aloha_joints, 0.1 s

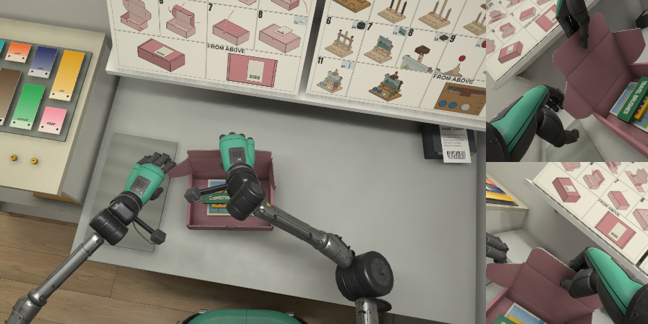R joints 78 10 -55 91 25 -86 53, 607 63 1054, 25 12 -96, 96 11 27, 0, tips 16 38 124, 22 51 126, 5 49 125, -12 48 121, -28 49 109. L joints 76 75 -71 117 59 -37 29, 564 220 971, 33 -14 -93, -85 39 -36, 53, tips 15 -13 124, 21 -83 125, 4 -80 125, -12 -81 121, -28 -83 110. Torso joints 226. Base. Camera 286 15 2018, 30 1 -95, 3 -100 0
[1.332, 1.307, -1.232, 2.045, 1.028, -0.639, 0.514, 0.56, 0.015, -0.013, 0.124, 0.021, -0.083, 0.125, 0.004, -0.080, 0.125, -0.012, -0.081, 0.121, -0.028, -0.083, 0.110, 1.363, 0.170, -0.956, 1.592, 0.441, -1.506, 0.931, 0.00, 0.016, 0.038, 0.124, 0.022, 0.051, 0.126, 0.005, 0.049, 0.125, -0.012, 0.048, 0.121, -0.028, 0.049, 0.109, 0.226, 0.000, 0.000, 0.000]

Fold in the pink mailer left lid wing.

[1.166, 1.377, -1.199, 2.180, 0.557, -0.463, 0.910, 0.54, 0.015, -0.013, 0.124, 0.021, -0.080, 0.125, 0.004, -0.080, 0.125, -0.012, -0.081, 0.121, -0.028, -0.083, 0.110, 1.358, 0.169, -0.962, 1.584, 0.434, -1.501, 0.936, 0.00, 0.020, 0.077, 0.102, 0.018, 0.026, 0.113, 0.005, 0.039, 0.119, -0.012, 0.044, 0.119, -0.026, 0.047, 0.109, 0.226, 0.000, 0.000, 0.000]
